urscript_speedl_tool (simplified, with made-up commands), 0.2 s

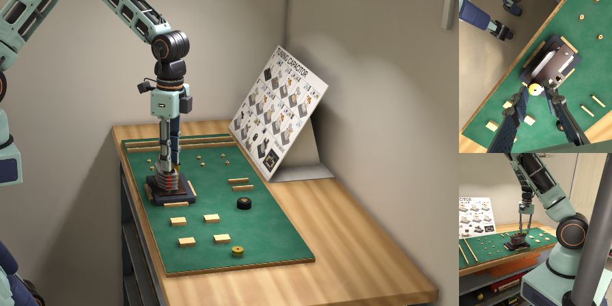R -121 729 1709, 0 100 0, 35 1 94, 33. Base. Camera 851, 1 38 92, 100 -3 0

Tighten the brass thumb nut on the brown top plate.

speedl(in_tool([0.000, 0.000, 0.000, 0.00, -0.01, -1.38]), a=5)
rq_move(195)
set_base([0.000, 0.000, 0.00])
